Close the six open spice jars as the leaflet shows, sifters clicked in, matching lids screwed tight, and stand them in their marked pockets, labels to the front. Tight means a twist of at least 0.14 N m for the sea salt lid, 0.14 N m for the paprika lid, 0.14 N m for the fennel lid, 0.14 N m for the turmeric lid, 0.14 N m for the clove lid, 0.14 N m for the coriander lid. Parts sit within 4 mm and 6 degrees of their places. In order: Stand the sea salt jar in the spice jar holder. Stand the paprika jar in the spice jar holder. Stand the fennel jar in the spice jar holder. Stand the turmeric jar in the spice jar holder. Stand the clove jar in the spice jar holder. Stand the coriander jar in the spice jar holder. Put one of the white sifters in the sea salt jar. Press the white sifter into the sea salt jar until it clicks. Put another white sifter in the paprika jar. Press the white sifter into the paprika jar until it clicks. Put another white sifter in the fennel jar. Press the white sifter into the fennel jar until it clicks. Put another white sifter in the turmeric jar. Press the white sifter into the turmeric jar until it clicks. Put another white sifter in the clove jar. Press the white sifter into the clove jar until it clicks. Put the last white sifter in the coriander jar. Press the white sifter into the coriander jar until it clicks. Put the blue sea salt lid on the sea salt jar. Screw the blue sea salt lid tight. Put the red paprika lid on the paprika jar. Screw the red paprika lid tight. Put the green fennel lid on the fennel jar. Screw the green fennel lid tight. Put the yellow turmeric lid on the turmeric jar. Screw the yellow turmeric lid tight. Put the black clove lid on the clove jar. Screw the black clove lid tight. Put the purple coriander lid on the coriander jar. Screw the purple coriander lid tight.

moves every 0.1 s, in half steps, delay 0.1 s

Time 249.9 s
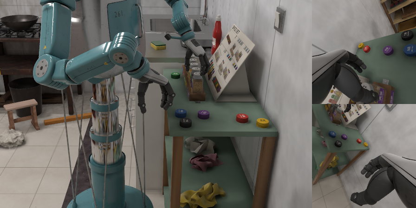C524 R496612505500600500586500551054t515512624i521581626m504581625e420591520 L541629639500600500426500567065t515495624i521415625m504415625e521564727

L455556395500444498500e453652361
L451562393500442498500t500499500e438628350
L451562395500444498500
L454558405500450500500
L462550422500458500500
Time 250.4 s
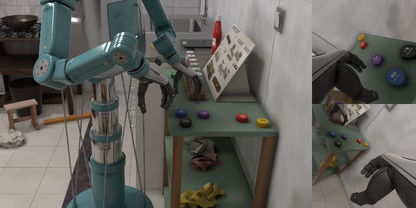C524 R496612505500600500586500551054t515512624i521581626m504581625e420591520 L529646609500600500402500519064t515493624i521414625m504414625e509599691

L473536443500468498500
L486520471500482498500
hold
L500500500
L500500500
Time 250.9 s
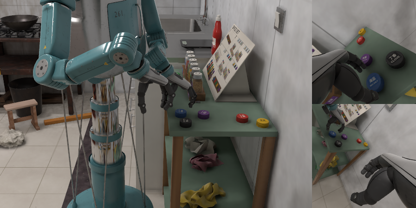C524 R496612505500600500586500551054t515512624i521581626m504581625e420591520 L524652599501600500400501499064t515493624i521414625m504414625e499605672

L500506500t500496500i500505500m500504500
L500524500500500502500t500495500i500506500m500505500
L500536500i500506500m500505500e502500498
L500536500t500496500i500505500m500505500
L502528500t500496500i500505500m500505500
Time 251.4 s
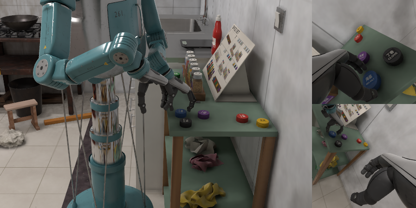C524 R496612505500600500586500551054t515512624i521581626m504581625e420591520 L524657599500600500400500499054t515488624i521420625m504419625e499605672

Lt500496500i500505500m500505500
L500504500t500496500i500505500m500505500
Lt500496500i500505500m500505500
Lt500496500i500501500m500505500
Lt500501500i500499500m500505500
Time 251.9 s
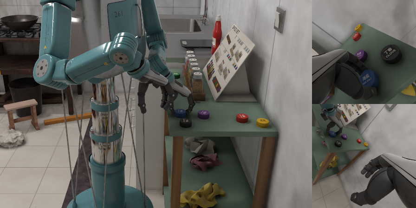C524 R496612505500600500586500551054t515512624i521581626m504581625e420591520 L524660599500600500400500499043t515484625i521426625m504427625e499605672

Lt500499500i500501500m500499500
Lt500492499i500506499m500501499
L500492500t501484498i500509499m500503499
L500466500t501481497i500511498m500506499
L502440514500498500500t501483497
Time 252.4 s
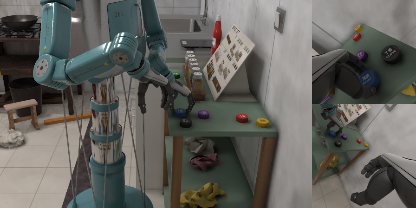C524 R496612505500600500586500551054t515512624i521581626m504581625e420591520 L524659599500600500400500499040t515483625i521426625m504428625e499605672

L506428552500488500500t501482496i499513497m500507498
L513426591500478500500e510494565
L516428613500472500500e509490577
L519432621502466500500e501486576
L519436621502460500500e458496566
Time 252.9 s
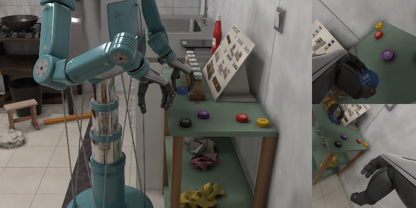C524 R496612505500600500586500551054t515512624i521581626m504581625e420591520 L527639618500600499401500483039t515482624i521427625m504428625e500604685

L523444622502456500500e401508548
L528456630502452500500e383510532
L532466635502446500500e397504516
L539480636504438500500e417504498
L539490638504432500500e435504478
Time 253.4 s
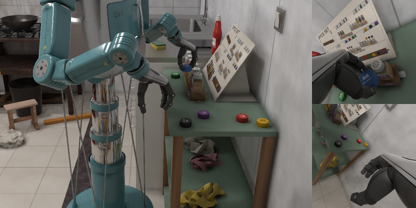C524 R496612505500600500586500551054t515512624i521581626m504581625e420591520 L534627652499600498418499443039t515482624i521427625m504428625e480604697

L533494639504430498500e450506468
L525494640504432498500e467508462
L519494643502434500500e487508463
L515494643502438500500e508508467
L513494641502444500500e524506479
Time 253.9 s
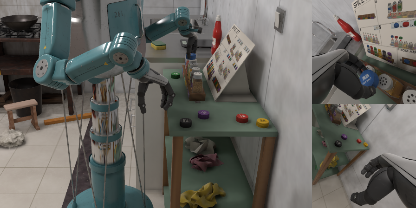C524 R496612505500600500586500551054t515512624i521581626m504581625e420591520 L540625685500600499460499408039t515482624i521427625m504428625e469606689

L511496640504448500500e537504493
L511502638504450500500e542500513
L509512628502456500500e541496525
L507522606502464500500
L505526576502474500500
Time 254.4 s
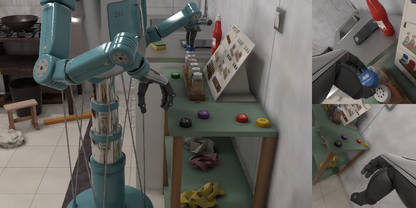C524 R496612505500600500586500551054t515512624i521581626m504581625e420591520 L543625724500600499509499400039t515482624i521427625m504428625e478606689

L503518540502486500500
hold
hold
hold
hold
hold
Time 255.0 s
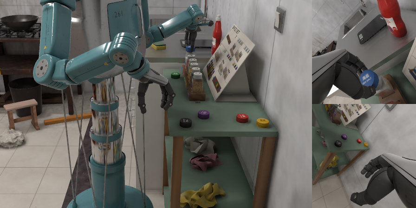C524 R496612505500600500586500551054t515512624i521581626m504581625e420591520 L544629731500600500518500402039t515482624i521427625m504428625e481606691

L498502500502500500500
L498504500
L500506500502498500500
L500510500
L500512498
L500512500
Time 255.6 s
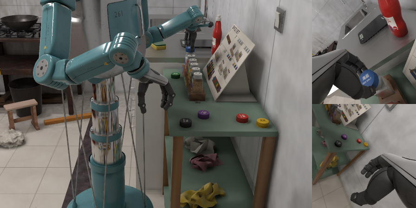C524 R496612505500600500586500551054t515512624i521581626m504581625e420591520 L543629731500600501519501402039t515482624i521427625m504428625e480606690

L500510500
L500512500
L500512500
L500510500
hold
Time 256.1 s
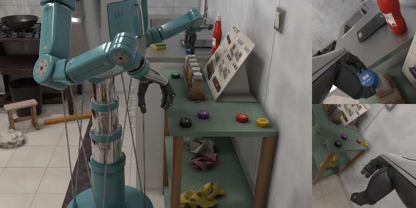C524 R496612505500600500586500551054t515512624i521581626m504581625e420591520 L543633731500600501519501402039t515482624i521427625m504428625e480606690

hold
L500504500500528500500
L500504500500558500500e438490534
L500504502500584500500e408470570
L500504502500600500500e392440608
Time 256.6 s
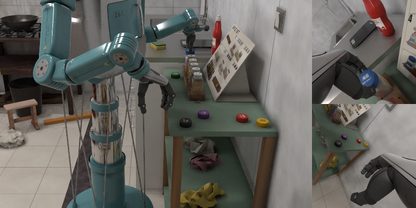C524 R496612505500600500586500551054t515512624i521581626m504581625e420591520 L544633731501600501499501400039t515482624i521427625m504429625e473605693

L500504500500608500500e395420611
L500504498500612500500
L500504498498614500500
L498504498498612500500e459388598
L498504498498604500500e489390590
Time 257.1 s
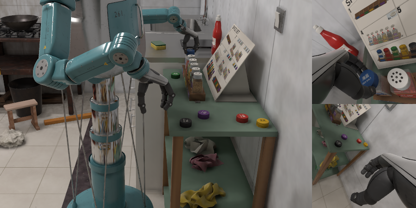C524 R496612505500600500586500551054t515512624i521581626m504581625e420591520 L544633731501600501417501445039t515482624i521427625m504429625e450585719

L498504500498596498500
L498506500500586500500e540392578
L498506502500574500500e540442544
L498504502500568500500e530496513
L498504502500574500500e527538493
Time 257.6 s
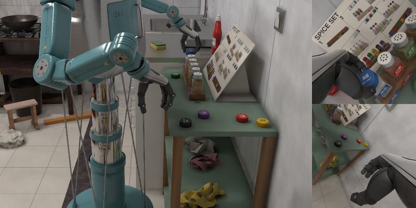C524 R496612505500600500586500551054t515512624i521581626m504581625e420591520 L544633731501600500405501530039t515482624i521427625m504429625e454559739

L498506500500592500500e549560486
L498506498498606502500
L498506500500612502500
L498504500500614502500
L498504500500614502500
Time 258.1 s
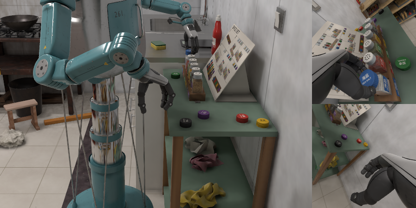C524 R496612505500600500586500551054t515512624i521581626m504581625e420591520 L544634731501600499454501589039t515482624i521427625m504429625e469567740

L498504502500614502500
L498504502500614500500
L498504502502614500500e594468495
L498504502502614502500
L498504502502614502500
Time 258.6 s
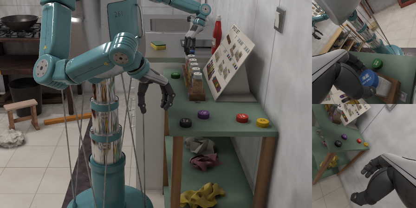C524 R496612505500600500586500551054t515512624i521581626m504581625e420591520 L543634731500600499562500579039t515482624i521427625m504429625e496561741

L498504502500610502500
L498504502500602500500
L500504502500586500500
L500504502500564500500e522478497
L500504502500534500500
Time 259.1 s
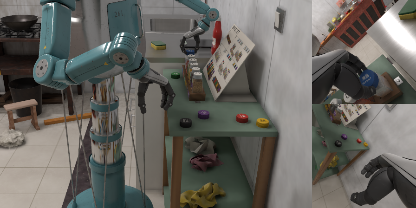C524 R496612505500600500586500551054t515512624i521581626m504581625e420591520 L543634731499600500600501507039t515482624i521427625m504429625e508554739

hold
hold
L500500502t500488498i500508499m501504499
Lt500497500i500502500m500501500
Lt500501500i500499500m500499500
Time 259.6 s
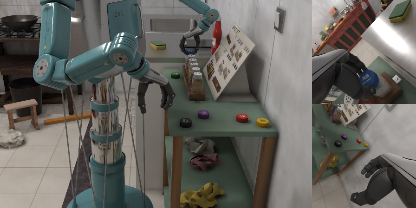C524 R496612505500600500586500551054t515512624i521581626m504581625e420591520 L543634731499600500600501493039t515482624i521427625m504429625e510551739

L500500500500496500500t500501500i500499500m500499500
L500502500500472500500t500502500i500498500m500498500
L500502500500444500500t500502500i500498500m500498500
L500500500500416500500t500503500i500497500m500497500
L500500500500398500500
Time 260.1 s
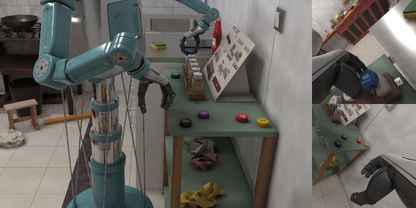C524 R496612505500600500586500551054t515512624i521581626m504581625e420591520 L543634731499600500598500521046t515485624i521424625m504426625e508553739

L498500500500388500500t500501500i500498500m500496500
L500500500500384500500t500499500e433530512
L500502500500384500500i500499500
L500500500498384500500
L500500500498382500500e395526501
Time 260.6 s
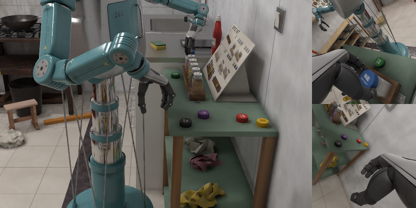C524 R496612505500600500586500551054t515512624i521581626m504581625e420591520 L543634731500600500530501595050t515486624i521421625m504421625e493562741

L500500500500382500500e388534487
L500500500500384500500e384542472
L500500500500384498500e388552455
L500502500500384500500e397550446
L502502498500384500500
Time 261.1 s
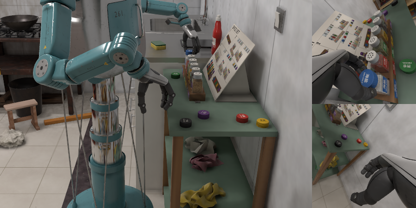C524 R496612505500600500586500551054t515512624i521581626m504581625e420591520 L543634731500600499430501571049t515486624i521421625m504421625e464572736

L502500498500386498500e428542436
L502498496500392498500
L502500496500408498500
L502500498500430498500
L502502498500460500500
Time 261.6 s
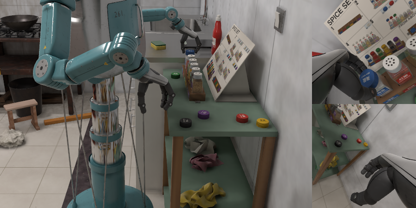C524 R496612505500600500586500551054t515512624i521581626m504581625e420591520 L543634731502600499401502484049t515486624i521421625m504421625e448585718

Le503510490
hold
L502500500502500500500
hold
hold
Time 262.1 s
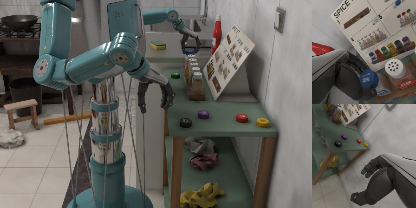C524 R496612505500600500586500551054t515512624i521581626m504581625e420591520 L544634731502600500404502473049t515486624i521421625m504421625e448589713

Lt500497500i500503500m500502500
L500502500t500495500i500505500m500505500
Lt500495500i500505500
Lt500499500i500505500m500505500
Lt500501500i500499500m500505500
L500500500500506500500i500499500
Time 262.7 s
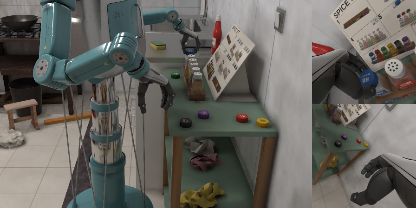C524 R496612505500600500586500551054t515512624i521581626m504581625e420591520 L544634731502600500404502473042t515483624i521425625m504426625e448589713

L500500500500528500500t501493499i500504499m500500499
L500502500500554500500t501485498i500509499m501501499
L498502500500578502500t501480497i500512498m501504499e512424585
L500500500500596502500t500483497e534424584
L500502500500604500500t500483497i499512498m500507499e555456558
